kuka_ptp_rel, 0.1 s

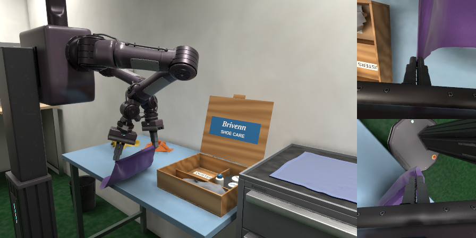R joints 83 53 -125 137 -57 -14 106, 183 -148 142, -26 16 -95, -81 49 31, 2. L joints 82 -5 -108 79 -61 -4 -7, 403 -143 144, 0 -19 -98, 0 98 -19, 2. Torso joints 861. Base. Camera -363 -1035 523, 71 68 -21, 69 -72 0

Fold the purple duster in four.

R: PTP_REL {A1 -0.40, A2 -2.68, A3 0.49, A4 -0.73, A5 -0.96, A6 -0.07, A7 2.14}
R: GRIP(0.0)
L: PTP_REL {A1 -0.40, A2 1.74, A3 -0.05, A4 1.44, A5 1.32, A6 -0.46, A7 -0.64}
L: GRIP(0.0)
